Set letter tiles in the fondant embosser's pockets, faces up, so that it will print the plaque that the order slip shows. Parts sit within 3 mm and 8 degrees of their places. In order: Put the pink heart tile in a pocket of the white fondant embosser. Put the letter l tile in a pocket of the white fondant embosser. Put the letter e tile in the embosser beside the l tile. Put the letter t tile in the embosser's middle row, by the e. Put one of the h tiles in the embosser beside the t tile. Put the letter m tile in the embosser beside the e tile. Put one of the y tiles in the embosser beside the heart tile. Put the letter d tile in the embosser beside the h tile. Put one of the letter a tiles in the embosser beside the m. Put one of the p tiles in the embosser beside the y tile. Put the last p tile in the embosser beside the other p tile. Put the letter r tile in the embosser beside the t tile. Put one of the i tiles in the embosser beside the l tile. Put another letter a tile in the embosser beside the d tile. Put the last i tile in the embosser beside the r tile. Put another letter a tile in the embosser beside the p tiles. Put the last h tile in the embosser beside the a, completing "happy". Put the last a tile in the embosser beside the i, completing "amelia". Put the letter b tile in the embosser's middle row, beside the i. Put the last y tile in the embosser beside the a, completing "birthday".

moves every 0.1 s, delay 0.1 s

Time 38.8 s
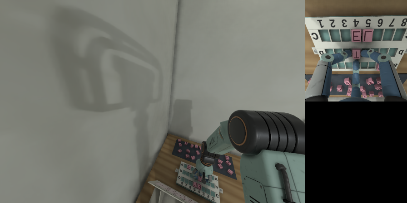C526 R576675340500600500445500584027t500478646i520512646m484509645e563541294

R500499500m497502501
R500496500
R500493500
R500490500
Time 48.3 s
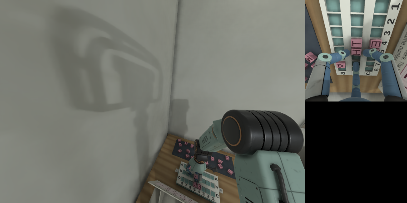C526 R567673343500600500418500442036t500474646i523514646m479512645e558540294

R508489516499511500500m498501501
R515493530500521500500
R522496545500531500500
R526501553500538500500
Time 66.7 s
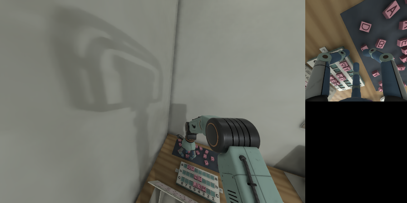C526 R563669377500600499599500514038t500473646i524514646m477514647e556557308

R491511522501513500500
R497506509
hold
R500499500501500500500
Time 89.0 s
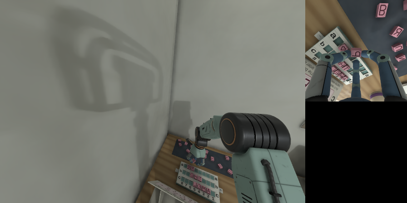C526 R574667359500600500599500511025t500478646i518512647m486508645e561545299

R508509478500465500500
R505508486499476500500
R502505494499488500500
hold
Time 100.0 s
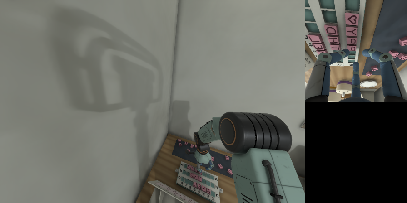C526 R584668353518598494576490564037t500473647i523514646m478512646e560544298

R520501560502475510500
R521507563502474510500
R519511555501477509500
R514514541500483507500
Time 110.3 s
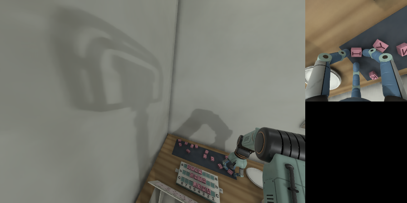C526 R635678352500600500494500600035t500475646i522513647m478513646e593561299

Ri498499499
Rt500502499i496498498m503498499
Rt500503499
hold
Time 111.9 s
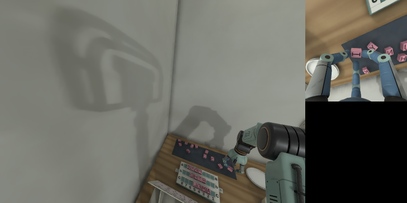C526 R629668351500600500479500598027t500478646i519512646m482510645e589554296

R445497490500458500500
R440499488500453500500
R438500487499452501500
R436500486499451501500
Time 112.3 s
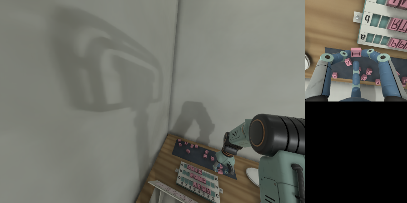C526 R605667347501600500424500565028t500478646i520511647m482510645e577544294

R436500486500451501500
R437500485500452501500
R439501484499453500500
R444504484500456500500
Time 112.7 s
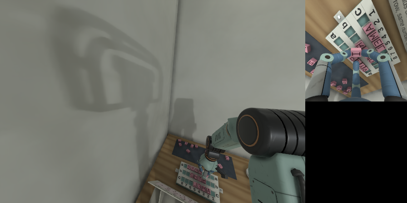C526 R578667341500600500400500499028t500477646i520511647m482510645e564537290

R451507486500461501500i497498498
R464508489499471501500
R476508493499481501500
R488505496500490501500
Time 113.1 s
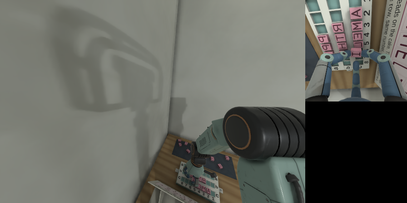C526 R559670335501600500414500449028t500478646i519511646m482510645e554535288

hold
R499500500
hold
hold
R500503501501499500500
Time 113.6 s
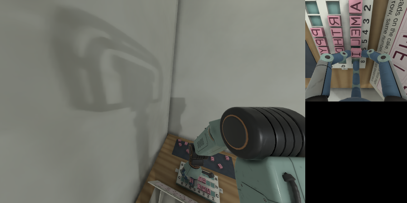C526 R557671335500600500417500444028t500477646i519511646m482510645e553535289

R500506501502498499500
R500507500
R500506500
R500506500
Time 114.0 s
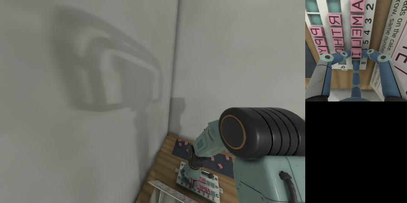C526 R557673335501600502418502443028t500477646i519511646m482510645e553536290

R500505500
R500504500
R500504500
hold
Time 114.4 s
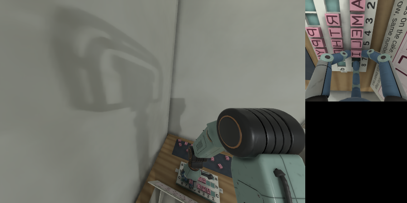C526 R557675335501600502418502443028t500477646i519511646m482510645e553537291

hold
hold
Rt500501500i499499500
Rt500501500i500500501
Rt500498500i502501500m498501500
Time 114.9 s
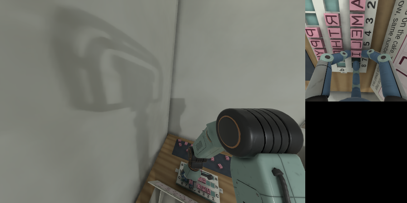C526 R557675335501600502418502443028t500477646i519511646m482510645e553538292

Rt500497500i503502500m497502500
hold
hold
Ri502501500
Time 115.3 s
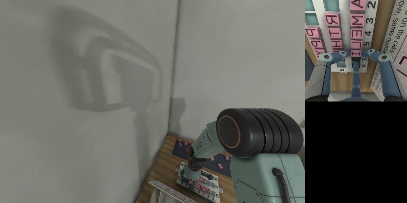C526 R557675335501600502418502443033t500474647i521512646m480512645e553538292

hold
Ri502501500
R500499500
R500497500
R500495500t500499500m499501501
R500492500i500500501m498501501
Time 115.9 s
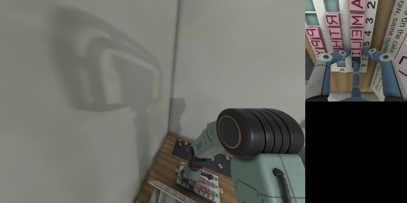C526 R557675335501600502418502443035t500474647i523514646m479512645e553537291

R500488500
R501488503i500500501
R502490509501501501500m499501500
R504493519501502502500
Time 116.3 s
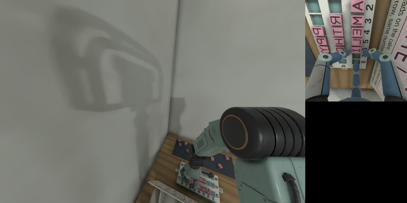C526 R557671336501600502418502443037t500473647i523514647m478513646e553535289

R507495531501503502500
R510497543501504503500m499500500
R511499554501506504500
R513500559502507505500
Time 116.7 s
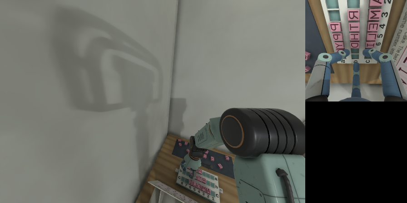C526 R560668348497600503416500446038t500473647i523514647m477514646e555538292

R513500560503507505500
R513500561503506505500
R513501561503506505500
R514501562504507505500
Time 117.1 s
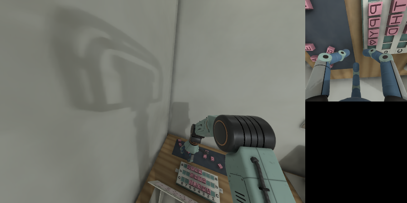C526 R565668374491599506411495455038t500473647i523514647m476514646e560551304

R514502561504507504500
R512505555504506504500
R510510548503505503500
R508512537503504502500
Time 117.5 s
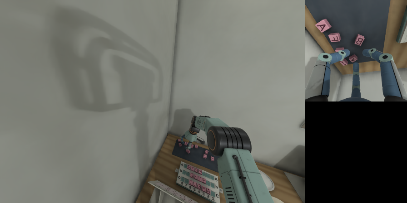C526 R571668400485598511408490463038t500473647i523514647m476514646e565572315

R505511523503503502500
R502506512
R501502505
R500501502
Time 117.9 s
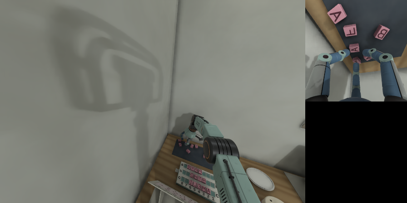C526 R573672411483597514406488467038t500473647i523514647m476514646e567590320

hold
hold
R500504501
R501509502
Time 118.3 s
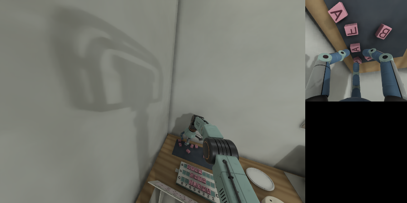C526 R574673412483597515406489467038t500473647i523514647m476514646e567590320

R501512502
R500511501
R500506500
hold
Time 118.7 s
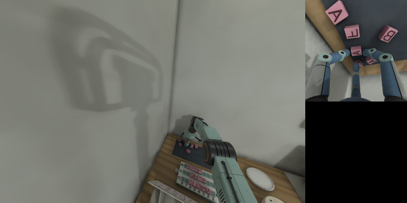C526 R574677412483597515406489467038t500473647i523514647m476514646e568594321

hold
hold
Rt500505500i495497500m504498500
hold
Rm504498500
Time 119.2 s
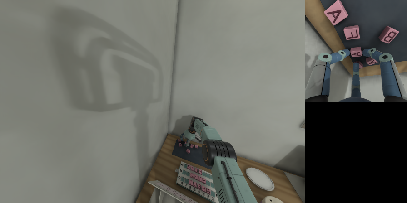C526 R574677412483597515406489467036t500474647i522513647m477513646e568594321

Rt500502499i497498498m502499499
Rt500502499i497497498m502499499
Rt500504499i496496498m503498499
hold
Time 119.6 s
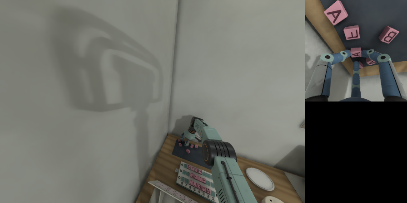C526 R574677412483597515406489467029t500477647i519512646m481511646e568594321

Ri497497499
hold
R500497500
R500493500
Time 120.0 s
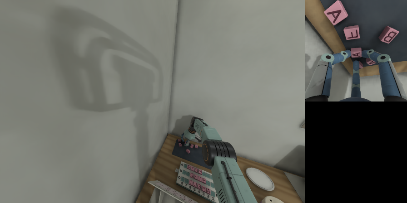C526 R574677412483597515406489467026t500478647i518512646m483510645e568594321

R500488500
R500484499i498495499
R498481494500499500500
R496482487
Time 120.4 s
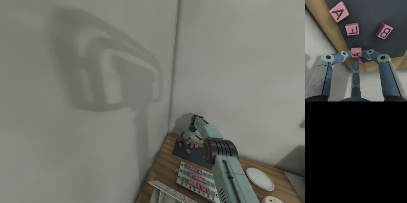C526 R574672412483597515406489466026t500478647i519512647m483510645e567591320

R493485474500499500500
R490490460500498500500
R488494449499497500500
R486498443499497500500
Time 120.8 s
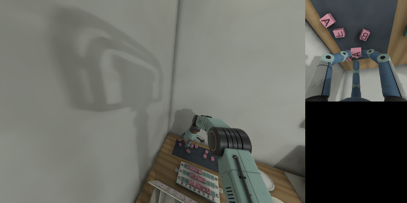C526 R570666399482597515407489464026t500478647i519512647m483510645e565571314

R485500441499498500500
R486500441499498500500
R486501441499497500500
R485503441498497500500
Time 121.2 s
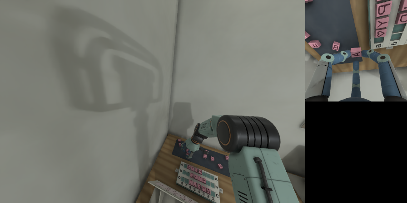C526 R564666373482597515409489461026t500478647i519512647m483510645e562550302

R486507447498497500500
R488510454
R492510467
R495508480499499500500
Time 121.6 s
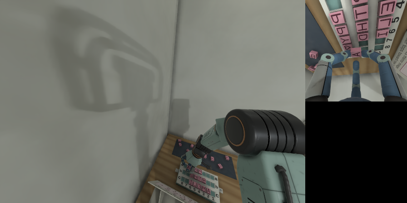C526 R558669352482597514410489458026t500478647i519512647m483510645e559539293

R498504491
hold
hold
hold
R500503500502499500500
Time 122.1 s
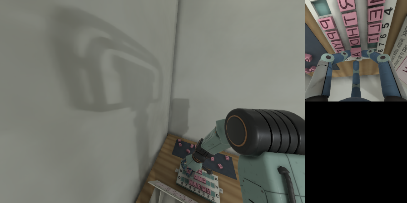C526 R557671348482597513410489458026t500478647i519512647m483510645e558538292

R500505500503498499500
R500506499503499498500
R500505500
R500505500
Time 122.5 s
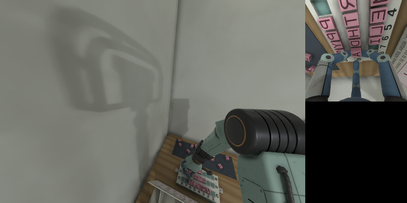C526 R557672348483597516411492456026t500478647i519512647m483510645e558539292

R500504500
R500504500
R500503500
R500502500
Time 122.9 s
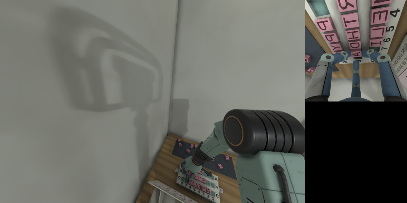C526 R557674348483597517411492456026t500478647i519512647m483510645e558540294

hold
hold
Rt500502499i499498499
Rt500499500i500500501
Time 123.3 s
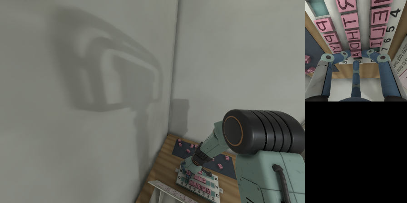C526 R557674348484597517411492456026t500478647i519512647m483510645e558540294

Rt500498500i502501500m498501500
Rt500496500i504502500m496502500
Rt500496500i505502500
hold
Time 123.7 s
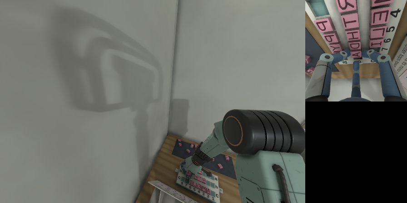C526 R557675348484597516411492456029t500476647i519512646m482510645e558540294

Rt500498500i505502501
hold
Rt500499500i505502501
R500500500i505502502
R499498499i505502502
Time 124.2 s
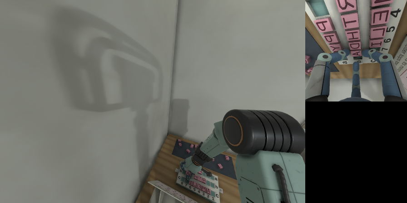C526 R557675348484597516411492456035t500473647i522514646m479512645e558540294

R499496499i505502502
R500492500
R500488501i499499500m499501501
R501487505500502501500i498498499m498501501
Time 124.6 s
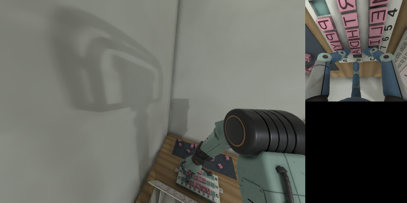C526 R557672348484597517411492456039t500472647i526516648m479512645e558539293

R501490511500505501500m498502501
R502493523501510502500i498499499m498501501
R503495538502517503500
R504497552503523505500
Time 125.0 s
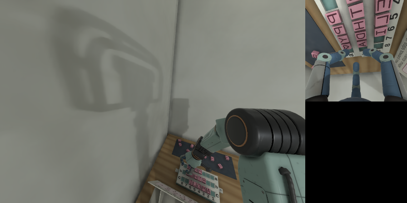C526 R558668355483597519406491466038t500472647i524514647m477513646e558538292

R504499561504527505500
R504500565505530504500
R504500566506530504500
R504500565506530503500
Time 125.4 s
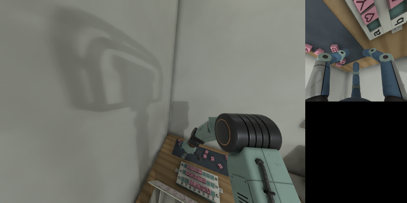C526 R560667382487594530401485506038t500472647i524514647m477513647e558547300

R504502565506531502500
R503505561507529502500
R503510555506526501500
R502511544505521500500
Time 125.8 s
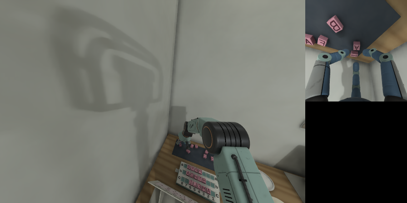C526 R563669409500592540413480545038t500472647i524514647m477513647e557561311

R501510529504514499500
R501506516503507499500
R500503506502503500500
hold
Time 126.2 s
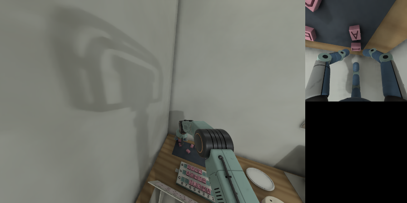C526 R564672420508590543422478559038t500472647i524514647m477513647e554574317

hold
hold
R501505500
R501509500
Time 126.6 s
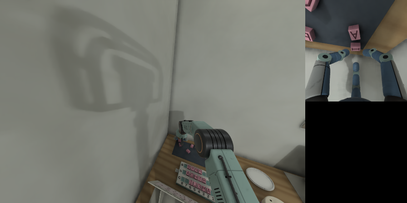C526 R564672420508590544423478559038t500472647i524514647m477513647e554574317

R501511500
R501509500
R500506500
hold
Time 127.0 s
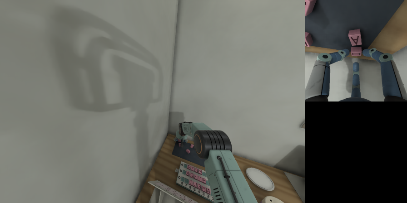C526 R564676420508590544423478559038t500472647i524514647m477513647e554577318

R500500500
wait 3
Rt500505500i496497500m505498500
hold
Rt500505500i496497500m504498500
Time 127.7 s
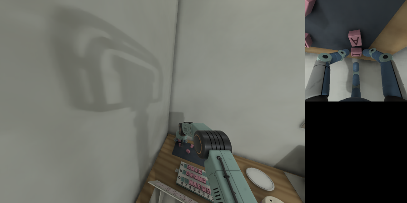C526 R564677420508590544423478559037t500473647i523513647m478513647e555577318

Rt500503499i496498499m504497499
Rt500503499
Rt500504499i496497499m504498499
Rt500503499
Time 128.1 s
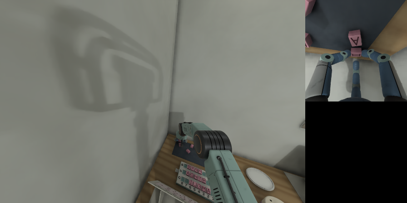C526 R564677420508590544423478559027t500478646i519512647m483510646e554577318

Rm502499499
Ri498497498m500500499
Rt500502500i499497499m499500500
R500498500t500501500m498501501
